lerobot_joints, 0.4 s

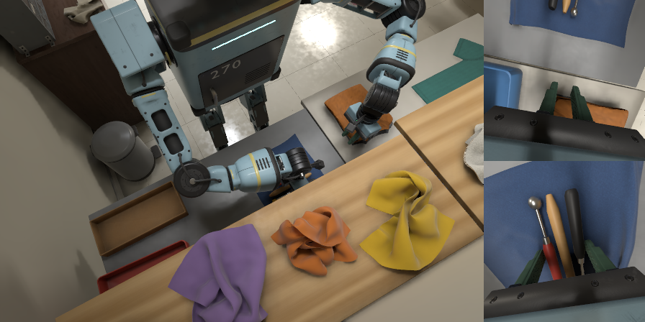R joints 68 8 -91 83 56 -81 -12, 383 18 17, 1 0 -100, 100 0 1, 72. L joints 50 61 -60 118 68 -76 -40, 354 262 100, 0 -20 -98, -100 1 0, 25. Torso joints 498. Base. Camera 610 -234 1045, -35 13 -93, 47 88 -6
{"right_j1.pos": 67.7, "right_j2.pos": 8.3, "right_j3.pos": -91.0, "right_j4.pos": 83.4, "right_j5.pos": 56.0, "right_j6.pos": -80.6, "right_j7.pos": -11.9, "right_grip.pos": 66, "left_j1.pos": 49.7, "left_j2.pos": 60.5, "left_j3.pos": -60.2, "left_j4.pos": 118.1, "left_j5.pos": 68.4, "left_j6.pos": -76.5, "left_j7.pos": -39.8, "left_grip.pos": 22, "t1.pos": 498.4, "forward.pos": 0.0, "left.pos": 0.0, "turn_left.pos": 0.0}

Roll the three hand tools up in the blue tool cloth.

{"right_j1.pos": 67.7, "right_j2.pos": 8.4, "right_j3.pos": -91.0, "right_j4.pos": 83.4, "right_j5.pos": 56.0, "right_j6.pos": -80.6, "right_j7.pos": -11.9, "right_grip.pos": 62, "left_j1.pos": 49.7, "left_j2.pos": 60.5, "left_j3.pos": -60.2, "left_j4.pos": 118.1, "left_j5.pos": 68.4, "left_j6.pos": -76.5, "left_j7.pos": -39.8, "left_grip.pos": 22, "t1.pos": 498.4, "forward.pos": -0.2, "left.pos": 0.0, "turn_left.pos": 0.0}
